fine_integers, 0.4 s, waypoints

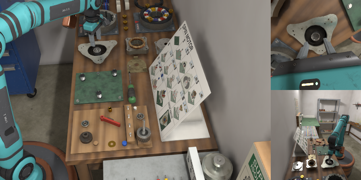R 598 329 886, 0 0 -100, -77 -64 0, 51. Camera 233 -841 1801, 30 62 -73, 89 -45 -1
59825,32870,88583,28427,-13299,19,5093

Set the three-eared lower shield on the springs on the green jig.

59840,33082,82116,28487,-13312,-17,5093
